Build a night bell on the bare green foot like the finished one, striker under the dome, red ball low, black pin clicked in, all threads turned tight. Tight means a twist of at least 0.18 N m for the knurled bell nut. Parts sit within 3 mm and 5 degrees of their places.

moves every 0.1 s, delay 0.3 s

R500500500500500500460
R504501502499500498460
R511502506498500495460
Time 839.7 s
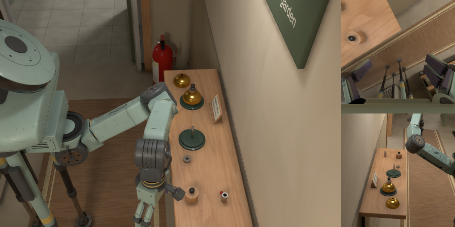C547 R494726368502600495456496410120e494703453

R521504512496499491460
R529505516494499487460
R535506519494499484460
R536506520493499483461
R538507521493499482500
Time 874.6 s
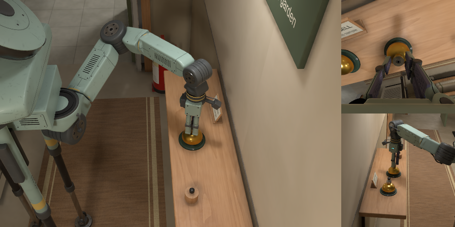C547 R524738456500600500487500401035e455687515

R500500500500444500500e499496499
R500500500500444500500e500500500
R500500500500446500500e499497499
R500500500500457500500e500499499
R500500500500468500500e503505501
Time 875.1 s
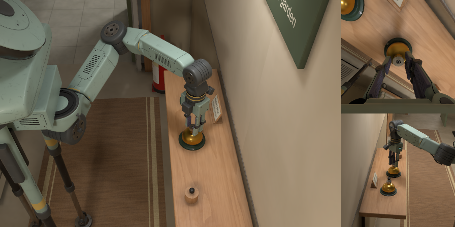C547 R524738456500600500577500436035e455687515

R500500500500483500500
hold
hold
hold
R500500500500511500465e503507501
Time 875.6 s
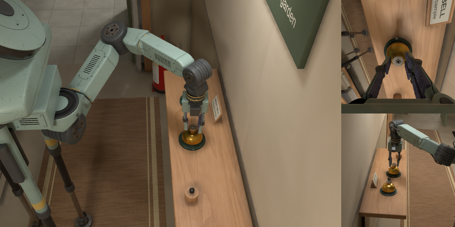C547 R524738456500600500600500498035e455688515

R500500500500523500500
R500500500500538500500
R500500500500548500500
R500500500500553500500
R500500500500555500500e503506500
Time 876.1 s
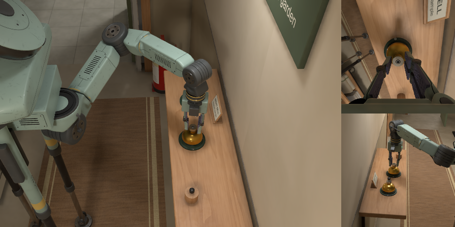C547 R524738456500600500599500484029e456690515

R500500500500554500500
R500500500500554500500e500499500
R499500500500555500500e500497499
R499500500500555500500e500500500
R499500500500554500500e499499500
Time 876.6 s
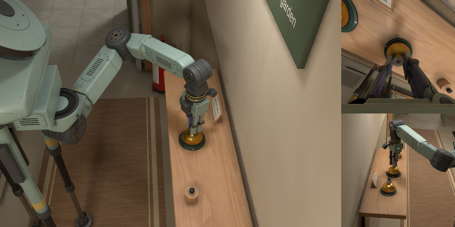C547 R524738456500600500547500412025e458696516

R499500500500554500500
R499500500500555500500e500500500
R499500500500554500500e500498499
R499500501501555500500e500500500
R499500501501555500500e499498500
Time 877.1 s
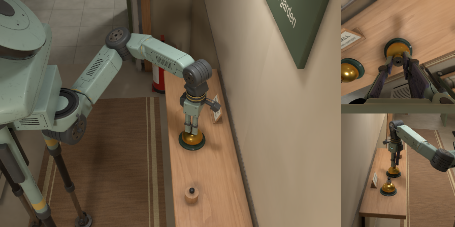C547 R524738456500600500452500412025e458696516

R499500501500555500500
R499500501500554500500e498497500
R500500501501554500500e499498500
R500500501501554500500e501502500
R500500501500554500500e500500500
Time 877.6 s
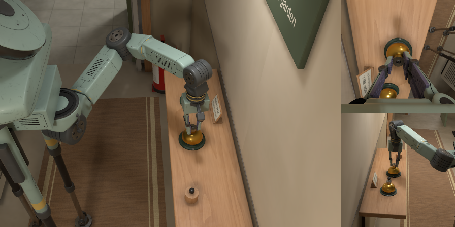C547 R524738456500600499400500490025e459696516

R500500501500554500500
R500500501500554500500e498496500
R500500501500555500500
R500500501500554499500e498497500
R501500501500555500500e499498500
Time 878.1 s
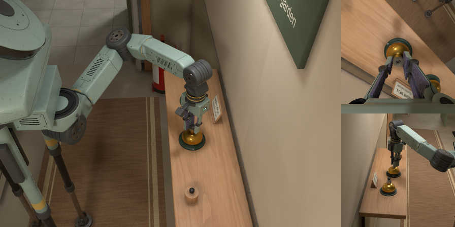C547 R523738456500600500429500570025e459696516

R501500501500554499500
R501500501500551499500
R501500501500533500500
R501500500500513500500
hold
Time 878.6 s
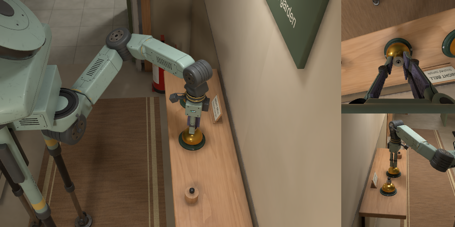C547 R523738456500600500528500596025e459696516

hold
R501500500500489500510
R501500500500476500509
R501500501500462500500e494485499
R500500500500452500500
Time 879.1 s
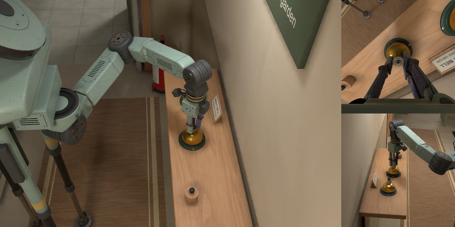C547 R523738456500600500555500584025e460699516

R500500500500447499500
R500500500500445499500
R500500500500446500500
R500499500500446500500e496488497
R500500500500446500500e497495499
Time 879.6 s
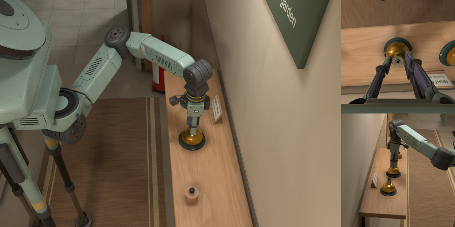C547 R524738456500600500490500599034e457692516

R500500500499447500500e497496499
R500500500499446500500e499500500
R500499500500446500500e500500500
R500500500500446500500e502503501
R500500500500445500500
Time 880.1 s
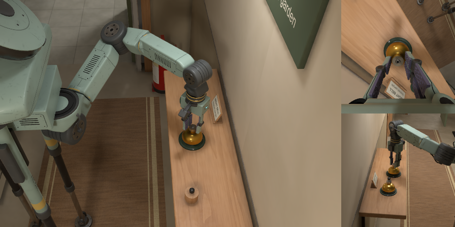C547 R524739456500600500412500548034e455687514

R500500500500447500500e500501500
R500500500500446500500e499500500
R500501500500447500500e502505501
R500500500500446500500e499498500
R500500499500446500500e501501500
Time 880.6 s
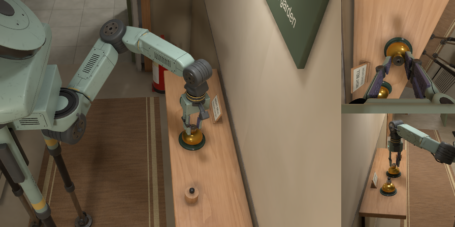C547 R524738456500600500411500454034e455686514

R500500500500446500500e500499499
R500500500500447500500e501502500
R500500500500445500500e500500500
R500500500500446500500e502502500
R500500500500446500500e501501500
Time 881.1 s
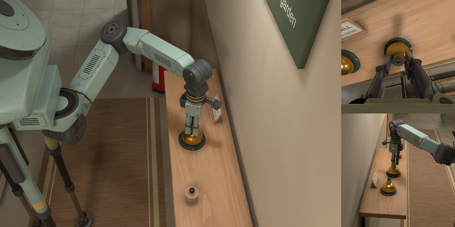C547 R524739456500600500486500401034e455687515

R500500500500446500500e499497499
R500500500500446500500e500500500
R499500500500445500500e500500500
R500500500500450500500e502505501
R500500500500467500500
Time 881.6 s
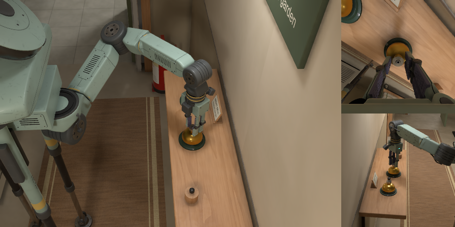C547 R524739456500600500574500432034e455687514

hold
hold
R500500500500500500500
hold
R500500500500502500466
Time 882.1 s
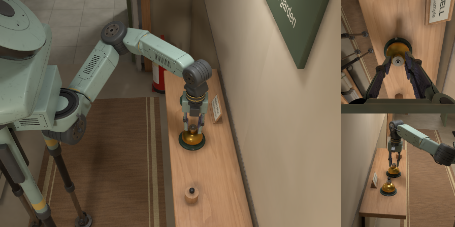C547 R524739456500600500600500494034e455688515

R500500500500511500500
R500500500500522500500
R500500500500536500500e507516503
R500500500500548500500
R500500500500553500500
R500500500500554500500e503508501
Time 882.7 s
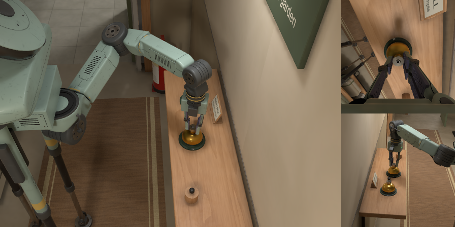C547 R523738456500600500596500473026e456689515

R500500500500554500500e501502500
R500500500500555500500e501501500
R500500500500555500500e499498500
R500500500500554500500
R500500500500554500500e500500500
